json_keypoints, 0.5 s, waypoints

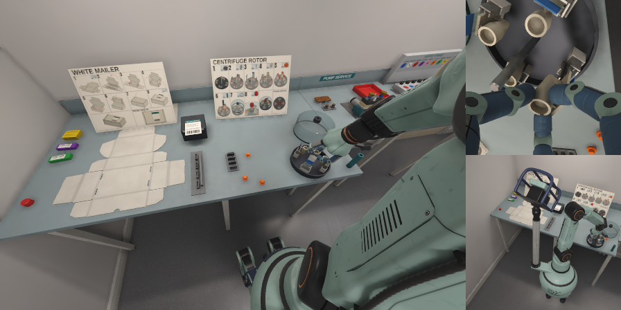R 301 -231 1001, 32 5 -94, -54 83 -14, 17, tips 0 -17 146, 13 7 145, -16 9 146. Base. Head -17 53. Camera 45 188 1477, 57 -18 -80, -29 -96 0
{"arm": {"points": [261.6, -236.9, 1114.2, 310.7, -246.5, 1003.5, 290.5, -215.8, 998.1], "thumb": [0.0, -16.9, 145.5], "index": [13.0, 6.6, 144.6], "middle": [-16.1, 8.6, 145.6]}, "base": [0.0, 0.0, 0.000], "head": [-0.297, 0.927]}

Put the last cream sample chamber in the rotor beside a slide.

{"arm": {"points": [261.6, -234.9, 1107.4, 306.6, -238.2, 995.7, 294.6, -220.1, 992.5], "thumb": [-1.0, -7.6, 141.4], "index": [8.2, 3.7, 142.1], "middle": [-5.1, -1.4, 139.4]}, "base": [0.0, 0.1, 0.000]}
